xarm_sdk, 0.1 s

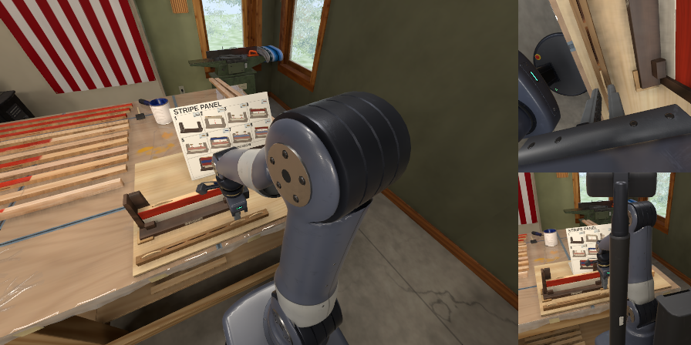R 378 48 82, 0 0 -100, 100 1 0, 14. Base. Camera 16 121 628, 66 -28 -70, -39 -92 0
arm.set_servo_cartesian([378.0, 48.5, 82.1, 179.9, -0.2, 90.8])
arm.set_gripper_position(105)
base.move(0.0, 0.0, 0.0)

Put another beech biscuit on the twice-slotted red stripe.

arm.set_servo_cartesian([377.2, 46.3, 78.8, 180.0, 0.1, 90.8])
